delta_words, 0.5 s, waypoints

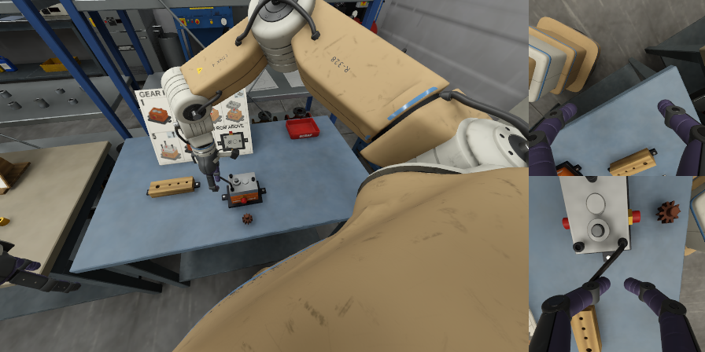R -154 471 336, 0 100 -1, 6 -1 -100, 16, tips 0 -16 146, 0 16 147. L -430 407 58, 1 100 2, -95 0 32, 97, tips 0 57 146, 0 -56 146. Base. Head -41 52. Camera 598, 0 79 61, 100 0 0

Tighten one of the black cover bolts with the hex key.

R right 17 away 27 ccw 5 close 10t500504501i500494500 L near 1 close 1t500500500i500500500 B500500500 E500500
